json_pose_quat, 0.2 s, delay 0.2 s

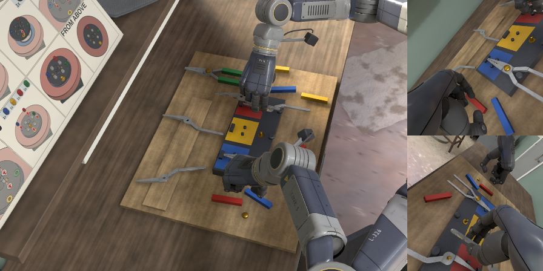R 474 -97 83, 5 0 -100, -2 100 0, 2, tips 15 37 124, 24 53 125, 6 54 125, -10 41 57, -21 41 52. L 444 148 69, 0 0 -100, -94 35 0, 13, tips 18 -27 107, 17 -66 108, 6 -44 74, -10 -40 66, -21 -39 59. Base. Camera 267 815 1094, 24 -59 -77, -95 -32 -5
{"right": {"position": [0.474, -0.097, 0.083], "rotation": [0.023, -0.008, 1.000, -0.002], "gripper": 0.002, "thumb": [0.015, 0.037, 0.124], "index": [0.024, 0.053, 0.125], "middle": [0.006, 0.054, 0.125], "ring": [-0.010, 0.041, 0.057], "little": [-0.021, 0.041, 0.052]}, "left": {"position": [0.444, 0.148, 0.069], "rotation": [0.000, 0.569, -0.822, 0.002], "gripper": 0.013, "thumb": [0.018, -0.027, 0.107], "index": [0.017, -0.066, 0.108], "middle": [0.006, -0.044, 0.074], "ring": [-0.010, -0.040, 0.066], "little": [-0.021, -0.039, 0.059]}, "base": [0.000, 0.000, 0.000]}

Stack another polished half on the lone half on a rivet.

{"right": {"position": [0.405, -0.111, 0.068], "rotation": [0.028, -0.012, 1.000, -0.003], "gripper": 0.000, "thumb": [0.017, 0.053, 0.118], "index": [0.022, 0.045, 0.122], "middle": [0.005, 0.045, 0.121], "little": [-0.021, 0.042, 0.051]}, "left": {"position": [0.437, 0.184, 0.037], "rotation": [-0.001, 0.701, -0.713, -0.001], "thumb": [0.018, -0.027, 0.108], "middle": [0.006, -0.043, 0.073]}}
